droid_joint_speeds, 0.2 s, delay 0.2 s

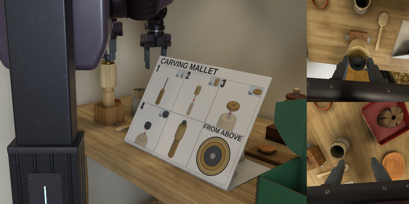R joints 125 48 -133 103 -69 18 -65, 487 -284 191, 0 0 -100, 41 -91 0, 56. L joints 120 -6 -103 95 -71 28 144, 367 -113 246, 0 0 -100, -75 -66 0, 38. Torso joints 753. Base. Camera -1010 -226 470, 96 -3 -27, -3 -100 1

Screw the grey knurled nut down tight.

[0.00, 0.00, 0.00, 0.00, 0.00, 0.00, 0.00, 0.49, 0.00, 0.00, 0.00, 0.00, 0.00, 0.00, 0.00, 0.82, 0.000, 0.000, 0.000, 0.00]
